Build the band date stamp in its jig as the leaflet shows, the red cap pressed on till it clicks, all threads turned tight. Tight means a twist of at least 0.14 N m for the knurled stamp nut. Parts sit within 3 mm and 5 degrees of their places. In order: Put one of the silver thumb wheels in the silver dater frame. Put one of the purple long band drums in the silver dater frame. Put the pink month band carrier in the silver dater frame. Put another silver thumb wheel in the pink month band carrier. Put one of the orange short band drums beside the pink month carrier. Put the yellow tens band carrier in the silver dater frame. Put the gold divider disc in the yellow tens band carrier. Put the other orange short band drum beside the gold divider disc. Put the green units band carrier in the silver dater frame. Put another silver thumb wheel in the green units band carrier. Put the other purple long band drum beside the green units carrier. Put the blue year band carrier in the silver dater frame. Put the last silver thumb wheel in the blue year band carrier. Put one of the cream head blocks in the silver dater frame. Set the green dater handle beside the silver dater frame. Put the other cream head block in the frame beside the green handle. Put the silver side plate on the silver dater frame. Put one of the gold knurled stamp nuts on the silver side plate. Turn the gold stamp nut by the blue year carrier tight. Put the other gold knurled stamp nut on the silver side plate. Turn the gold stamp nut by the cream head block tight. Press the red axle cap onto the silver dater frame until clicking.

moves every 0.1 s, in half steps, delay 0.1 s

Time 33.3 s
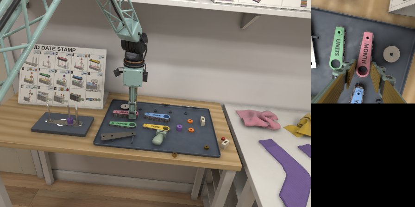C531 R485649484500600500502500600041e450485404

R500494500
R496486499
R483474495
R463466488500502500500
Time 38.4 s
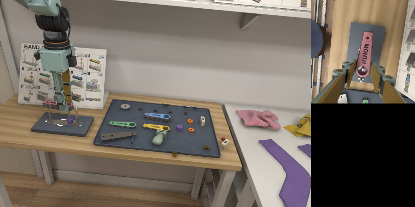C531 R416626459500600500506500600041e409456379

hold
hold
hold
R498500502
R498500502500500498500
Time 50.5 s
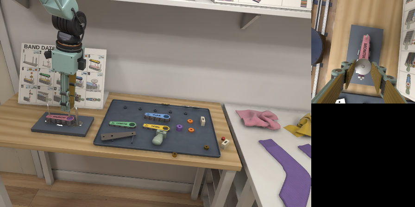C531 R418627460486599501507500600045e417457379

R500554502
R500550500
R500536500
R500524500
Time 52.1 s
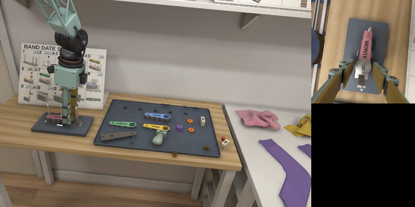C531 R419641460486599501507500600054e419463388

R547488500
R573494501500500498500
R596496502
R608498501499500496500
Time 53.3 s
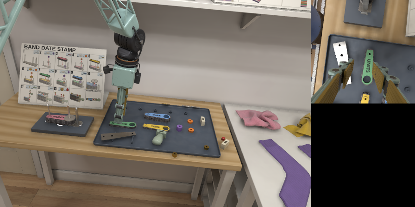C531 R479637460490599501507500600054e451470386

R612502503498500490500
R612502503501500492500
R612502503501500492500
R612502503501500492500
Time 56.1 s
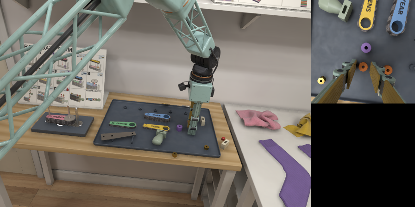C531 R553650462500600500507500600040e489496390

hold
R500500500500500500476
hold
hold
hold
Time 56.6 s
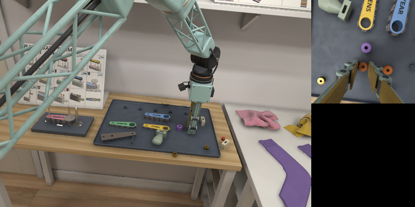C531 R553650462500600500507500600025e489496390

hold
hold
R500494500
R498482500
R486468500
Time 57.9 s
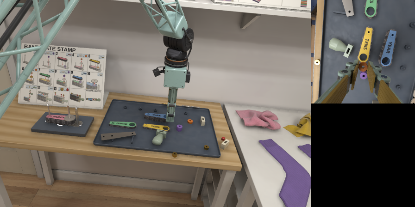C531 R525634461502600501507499600024e469477385

R396480500
R396482500
R396482498
R396482498
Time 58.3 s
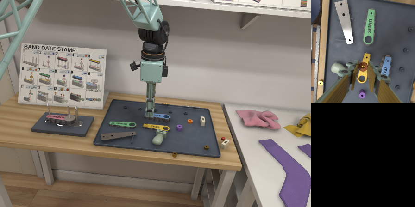C531 R499630461502600501507499600024e452467382

R396480498
R394480500
R396482500
R396482500
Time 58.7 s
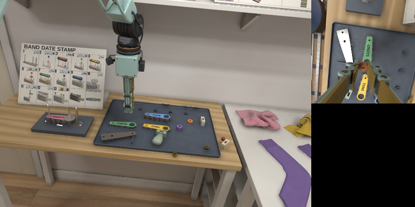C531 R477625461502600501507499600024e438461379

R396482498
R394480498
R394482498
R396482500
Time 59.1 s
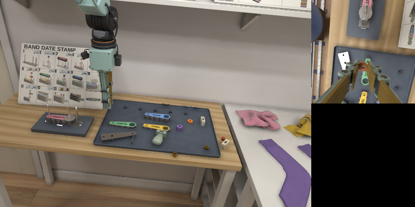C531 R454621460502600501507499600024e426456376

R396484500
R398488500
R402492499
R414498499
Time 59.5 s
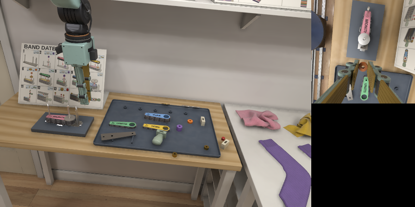C531 R432618460502600500507499600024e415453373

R433506500
R454512502
R474514503
R488512500
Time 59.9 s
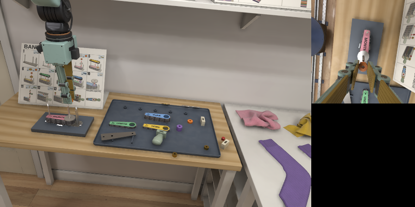C531 R419619460502600500507500600024e410453374

R496510501
R498506500
hold
hold
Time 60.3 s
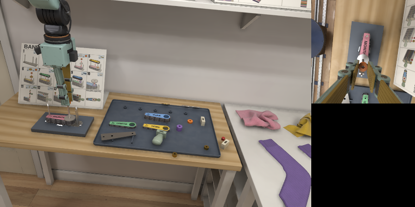C531 R418621460500600500507500600024e410454375

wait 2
R502504500
R502510500
R500512500
R500510500
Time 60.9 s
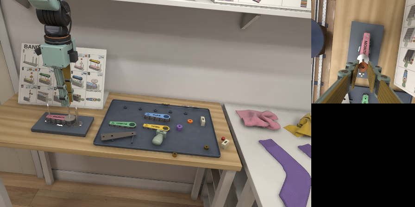C531 R418622460500600500507500600024e410454376

R500510500
R500510500
R500508500
hold
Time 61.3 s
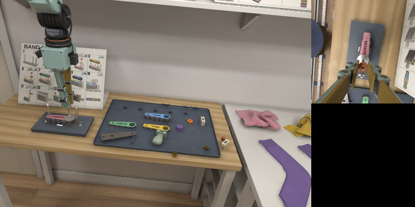C531 R418625460500600500507500600024e410455378

hold
hold
hold
R500508500
R500518500
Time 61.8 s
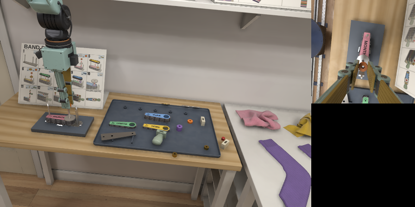C531 R418625460500600500507500600024e410455378

R500536500
R500548500
R500552502
R500546500
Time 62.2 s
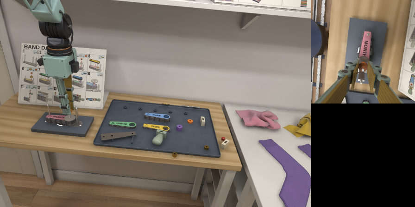C531 R418635460500600499507501600024e411460384

R500534500
R500520500
hold
hold
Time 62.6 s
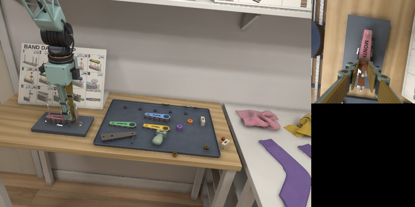C531 R418640460500600500507500600024e411462387

R500502500500500500526
hold
hold
hold
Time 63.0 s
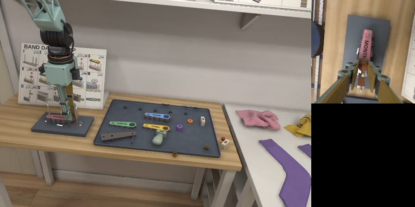C531 R418640460500600500507500600029e411462387

hold
hold
hold
R504492499
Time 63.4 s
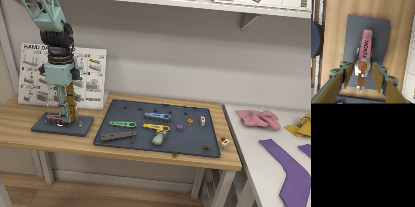C531 R418640460500600500507500600051e411462387

R510484500
R531484501
R553488501
R580492502
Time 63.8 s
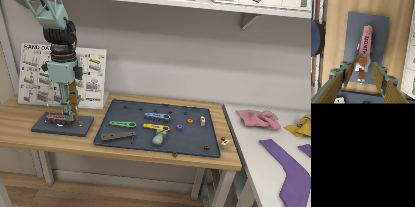C531 R424637460500600500507500600051e415461385

R596492502500502500500
R604496502
R604496502500502498500
R606498502500504498500
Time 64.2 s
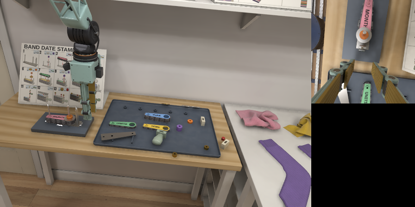C531 R446635460499600500508500600051e427462385

R606498502
R606498502499502496500
R606498502501502496500
R606498502501504496500
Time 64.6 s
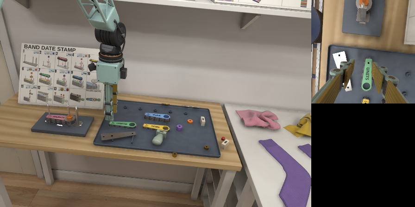C531 R469635461498600500510500599051e440465385

R606496502
R604498502499502496500
R606498502499502496500
R606500502
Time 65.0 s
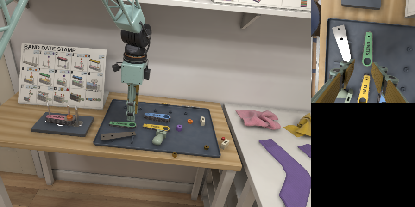C531 R492634461498600500512500599051e452469385

R604502502501502496500
R600504503
R592510504501502496500
R574516503
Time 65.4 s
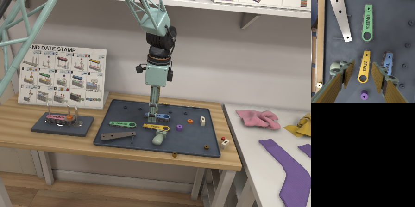C531 R513635461498600500514500599051e464475385

R553518501
R533518502
R516516501
R506512501499500496500
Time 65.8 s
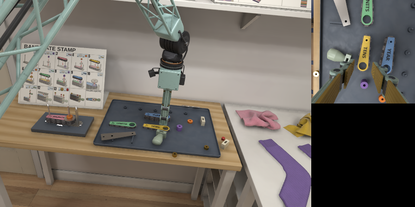C531 R522639462499600500514500599051e470479387

R502508500
R500502500
hold
hold
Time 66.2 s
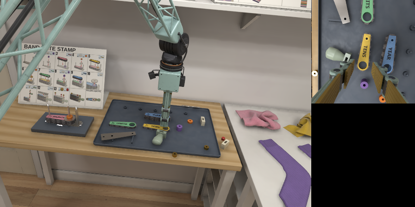C531 R522640462500600500514500599051e470480387

R500506500
R500512500
R500524500
R500532500
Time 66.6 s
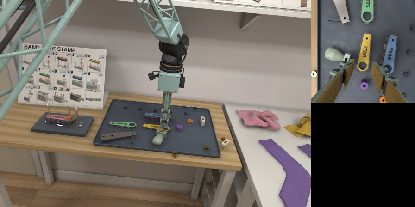C531 R522642462500600500514500599051e470481388

R500536500
R500530500
R500522500
R500514500
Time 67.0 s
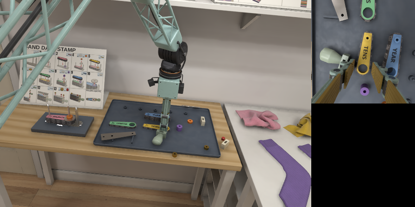C531 R522649462500600500514500599051e472484391

hold
hold
R500500500500502500480
hold
hold
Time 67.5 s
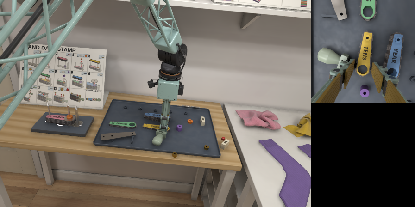C531 R522650462500600500515500599044e472484391

hold
R500498500
R500488500
R498472500
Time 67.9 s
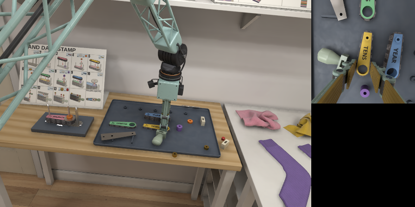C531 R522649462500600500515500599041e472484391

R496446501
R492424501
R482406499500498500500
R471400499
